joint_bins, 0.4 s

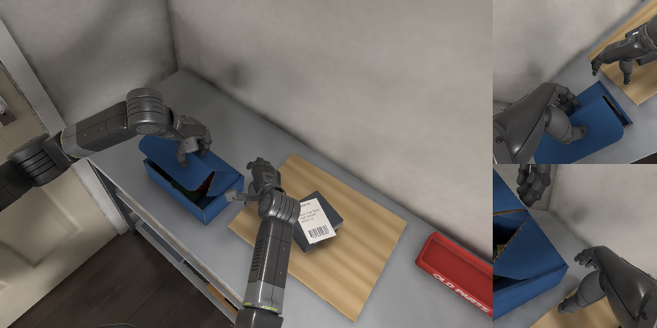R joints 78 18 -64 52 89 -46 -12, 700 -39 91, 4 37 -93, 80 55 25, 90, tips 15 -6 125, 21 99 125, 4 99 125, -13 100 121, -28 99 105. L joints 83 14 -50 77 44 -101 42, 613 78 203, -12 0 -99, -99 2 12, 42, tips 15 -18 124, 21 -76 125, 4 -75 125, -12 -75 121, -28 -77 110. Torso joints 237. Base. Camera 311 -314 856, 46 35 -81, 65 -76 4

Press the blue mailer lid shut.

119 120 122 133 115 140 140 239 128 128 128 128 128 128 128 128 128 128 128 128 128 128 128 128 128 128 128 128 128 128 108 128 128 128 128 128 128 128 128 128 128 128 128 128 128 128 128 128 128 128
